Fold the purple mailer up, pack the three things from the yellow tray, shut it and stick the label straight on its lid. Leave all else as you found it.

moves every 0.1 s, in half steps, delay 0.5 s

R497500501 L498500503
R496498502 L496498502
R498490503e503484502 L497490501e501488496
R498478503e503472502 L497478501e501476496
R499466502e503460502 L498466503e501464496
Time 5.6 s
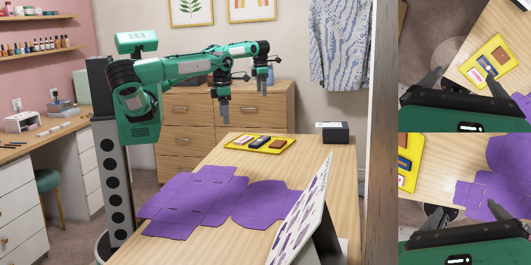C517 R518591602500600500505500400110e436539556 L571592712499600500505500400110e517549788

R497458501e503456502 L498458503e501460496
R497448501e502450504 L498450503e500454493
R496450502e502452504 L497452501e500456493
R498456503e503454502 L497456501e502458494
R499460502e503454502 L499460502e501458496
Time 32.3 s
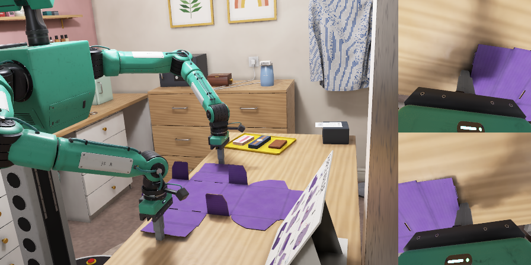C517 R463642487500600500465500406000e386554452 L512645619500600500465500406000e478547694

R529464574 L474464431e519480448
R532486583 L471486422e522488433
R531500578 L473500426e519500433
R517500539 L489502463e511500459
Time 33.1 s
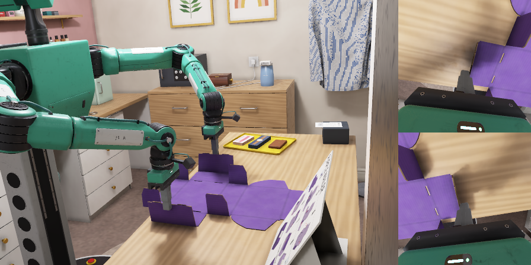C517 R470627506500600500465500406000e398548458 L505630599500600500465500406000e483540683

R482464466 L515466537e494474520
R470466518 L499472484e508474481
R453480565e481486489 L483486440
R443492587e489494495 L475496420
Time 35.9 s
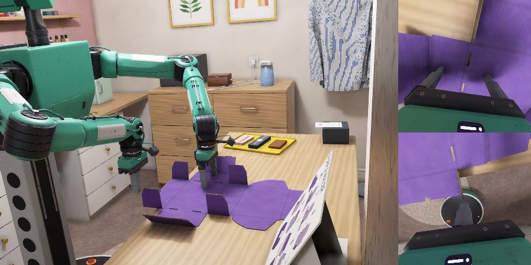C517 R440630539500600500465500406000e400554461 L499645579500600500465500406100e485550663

R569476474e497476493
R582486469
R585502469
R578516471 L501528503499504497500
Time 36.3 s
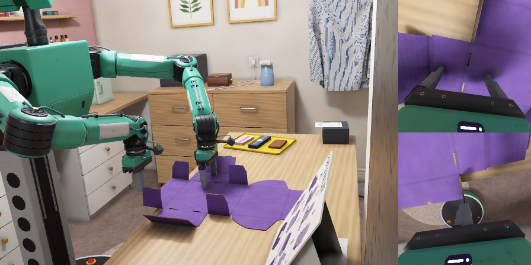C517 R445626537500600500465500406000e402551461 L499645579500600500465500406100e485550663

R569526474 L501528503496504492500
R555528480 L502528504493502483500
R542528485 L502528504489502473500
R534524487 L502528504488504468500
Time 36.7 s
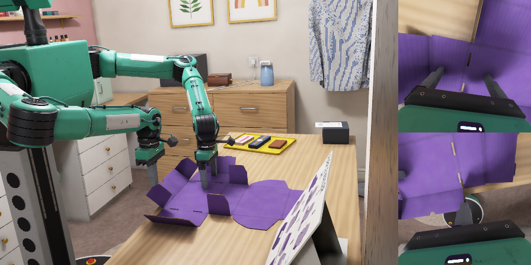C517 R459621531500600500465500406000e405547463 L499645579500600500466500406100e485550662

R527522489e495500497 L502528504488504468500e501502503
R519516494 L502528504488504468500e499506502
R511506498 L502528504489504470500e498514499
R508482498 L501528503493504483500
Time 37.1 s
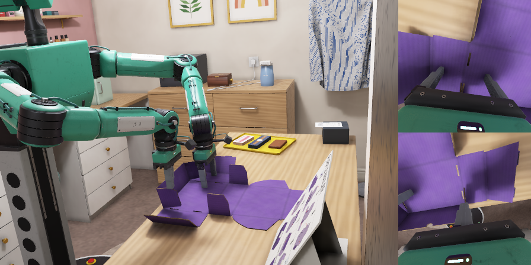C517 R470624527500600500465500407000e408549466 L499644579513599496466500406100e485549665

R515456496
R549454482
R586468470
R604490462e530492528
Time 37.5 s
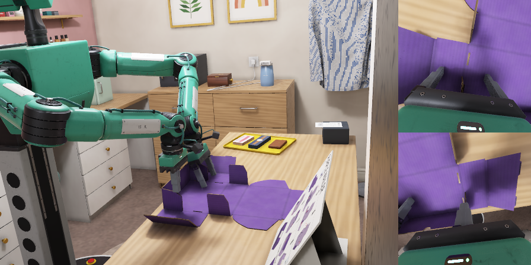C517 R473625526500600500465500406000e409549467 L499644579537592487466500406100e484548669

R609504461e534498535
R607516462e538506543
R604524462e542512551
R594536465
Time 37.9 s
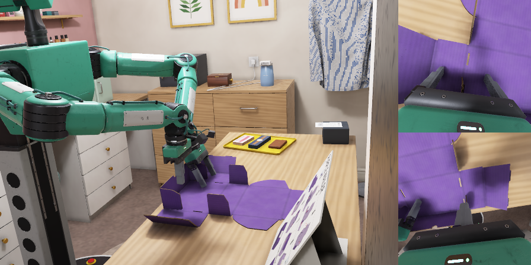C517 R485616521500600500465500406000e412546469 L499644579539591486466500406100e484549669

R580550472
R553564483
R526568491
R503548499
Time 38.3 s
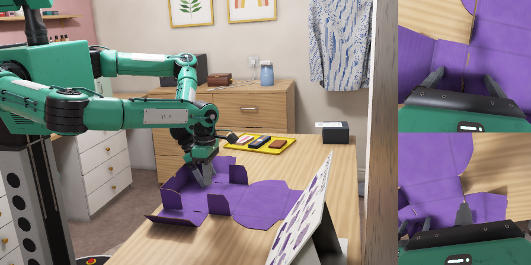C517 R504618514499600501465500406000e422547480 L499644579539591486466500406100e484549669

R488516506
R475488512498500496500
R464476517496500495500 L502530504
R451474522497500493500e458466430
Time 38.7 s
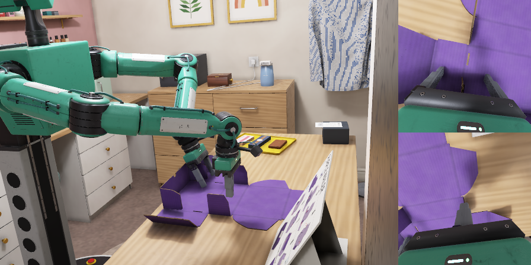C517 R515628510500600501465500406000e428554492 L499644579539591486466500406100e484549669

R437478527497500493500e452468428
R424490533497500493500
R420506535497500493500
R427522532499500494500
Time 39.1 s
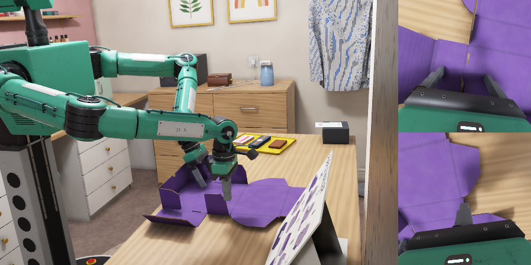C517 R510626511504600499464500407000e424552485 L499644579538591485464500407100e484549669

R435532528498500496500
R446536521498500496500
R458534519498500496500e469508474
R468528514e476500479
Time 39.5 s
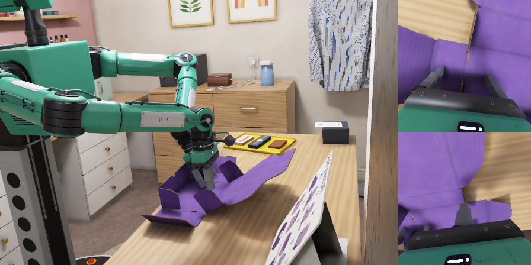C517 R496620517512599496464500407000e416547473 L499644579538591485463500407100e484549669

R478522511 L504526505500498500500
R489516505 L508516503499498497500
L513506502497498493490
L517504500497498491500
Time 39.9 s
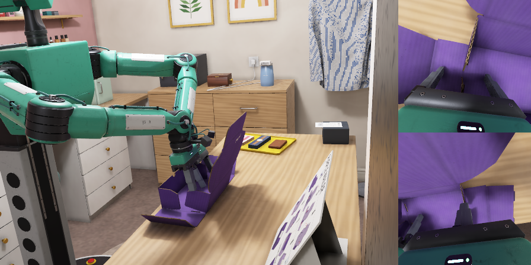C517 R484624521517598494464500407000e410548468 L499644579538591485463500407100e484548669

L517504497497498491467
R500508500500500500500 L515504496496498492500
L515504496496500492460
L514506497497500493468
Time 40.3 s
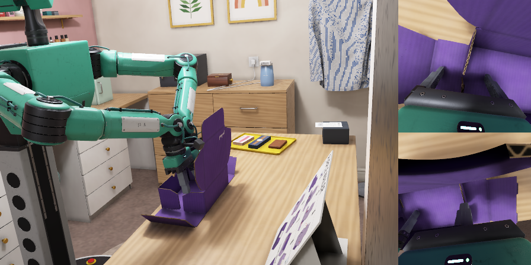C517 R481626523517598494464500407000e409548467 L499643579540590484464500407092e484549670

hold
L507508500
L506508502500500500473
hold
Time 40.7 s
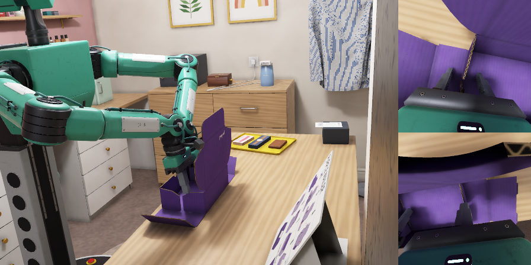C517 R481626522517598494464500407000e409548467 L502643578545587482464500407038e484550670

hold
hold
hold
hold
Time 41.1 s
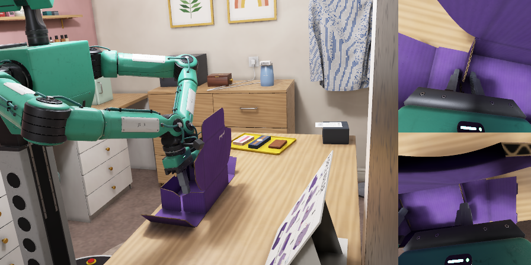C517 R481626523517598494464500407000e409548467 L503643577546587482464500407007e484550670

hold
R503506502
R502508501
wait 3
R498480496
R491454484502500501500
R482450456509500497500
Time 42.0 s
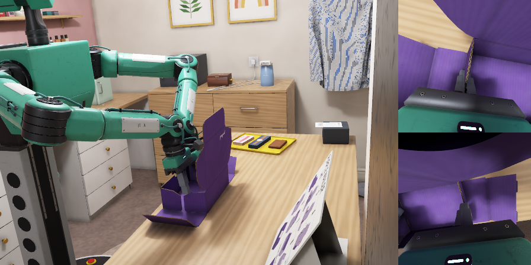C517 R481626523517598494464500407000e409548467 L503643577546587482464500407002e484550670

R468466427519500494500
R463486406526500491500e375496421
R466502401529500493500e371504430
R471528405531500494500e385514448
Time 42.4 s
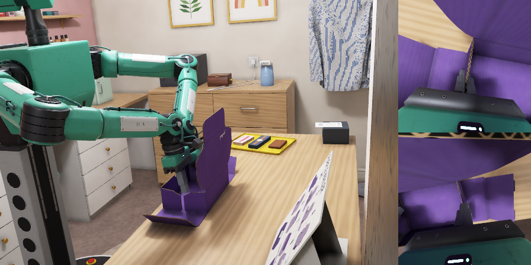C517 R480621521517598494464500407000e407546465 L503643577546587482464500407002e484550670

R477552414527500497500
R477576435514498507500
R478592458500496517500
R491592492491496520500
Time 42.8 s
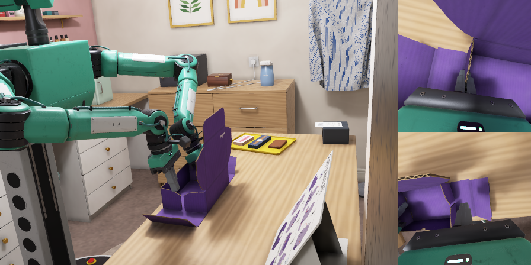C517 R472617503522597511465518408000e386545451 L503643577547587482464500407002e484550670

R506582519486496517500
R518556541489498509500e549516524
R521532551492500504500
R520512548
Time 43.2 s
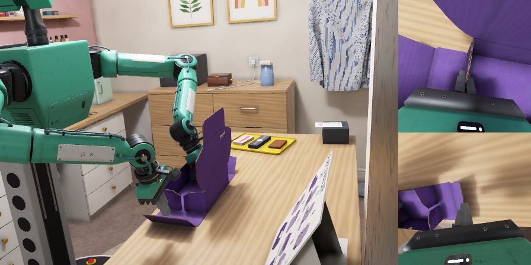C517 R467630489518596522465527410000e376551447 L503643577547587482464500407002e484550670

R518506544
R517504539503500499500
R515500535509500497500
R510488521518500491500
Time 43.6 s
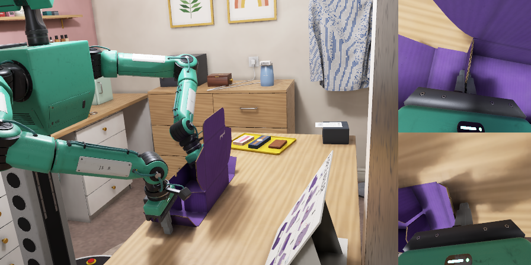C517 R469642495510598515465518408000e387555453 L503643577547587482464500407002e484550670

R507476515523502484500
R510466517524504475500
R516460523522508469500
R526458530518510466500
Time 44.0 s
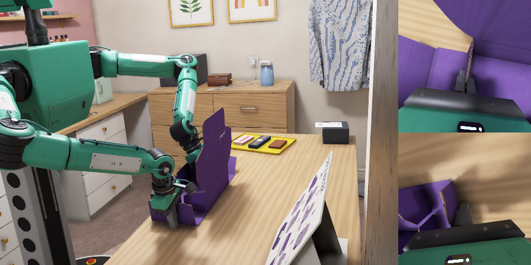C517 R472642503510598517465520409000e390557455 L503643578547587482464500407002e484550670

R531460536515514464500e458500483
R536462542511516464500e471502490
R534466538508516467500e476506493
R531468533507514473500
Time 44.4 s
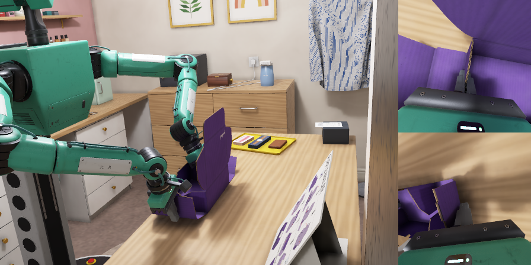C517 R473636505526591531467539414000e381557451 L503643578547587482464500407003e484550670

R523472526504510481540
R516482516502506489500
R508494506 L500510500
hold
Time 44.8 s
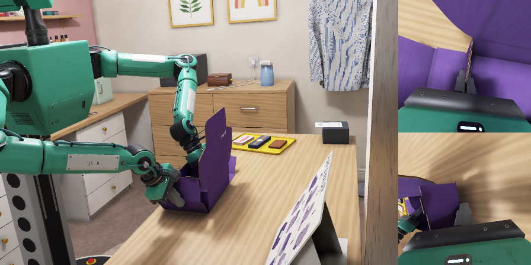C517 R479627512551579534470553421000e377558449 L503643578547587483465500406003e484550670

hold
hold
R503506507498500499500
R510506521492504497500
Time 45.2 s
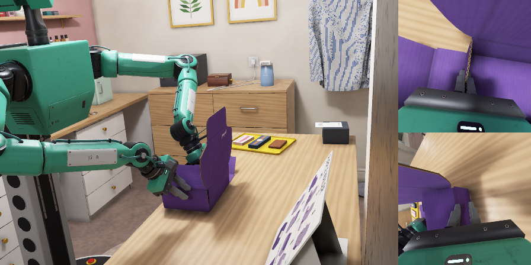C517 R482623515559574533471557424040e376560450 L503643577547587482465500406003e484550670

R516508540486506495500
R520508545482508495500
R518510541475506497495e534514518
R512514528471504504500
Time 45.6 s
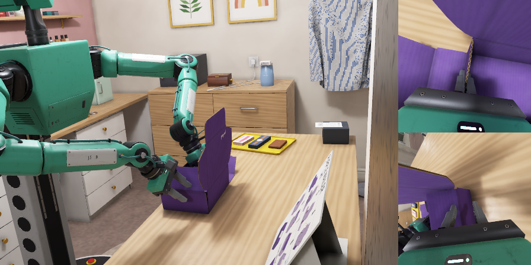C517 R482623515560573532471557423040e376560450 L503643577547587483465500406002e484550670

R508514513466502511500
R504516505464500514500
R503516502463500515496
R502520501461500517500
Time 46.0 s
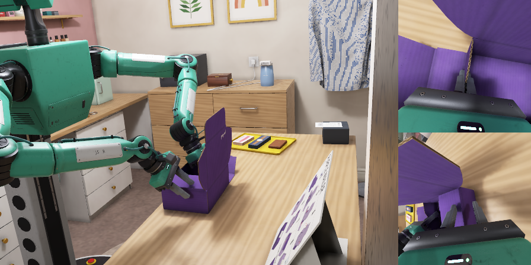C517 R485623523563575520469548418035e383565454 L503643578547587482465500406002e484550670

R504522501464500517500e545486526
R503532499472500512500e532490520
R502542497480500508486
R498548492489500505500
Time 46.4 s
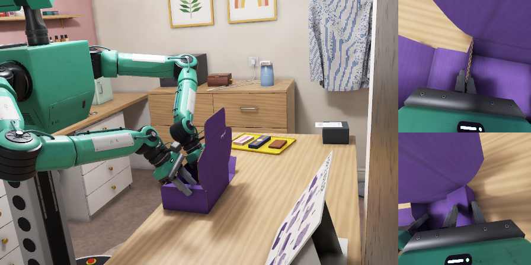C517 R486625525557582500465524409031e394564460 L503643578547587483465500406002e484550670

R496554495498500503490
R496562492501500503491
R498564496
R501546498
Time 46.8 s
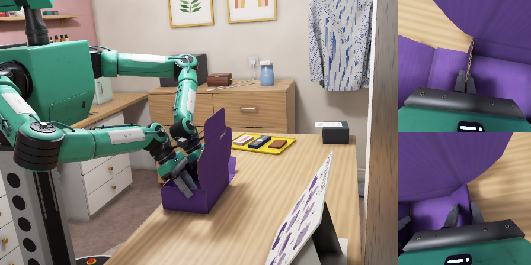C517 R486629524551584482464502407019e403562466 L503643578547587483465500406002e484550670

R503532499502500504496
hold
hold
hold
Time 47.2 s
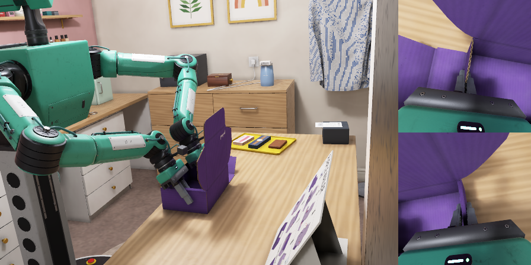C517 R485637523551584480464500407012e402566467 L503643577547587482465500406002e484550670

R503524499
R503528499
R503534499
R503544499
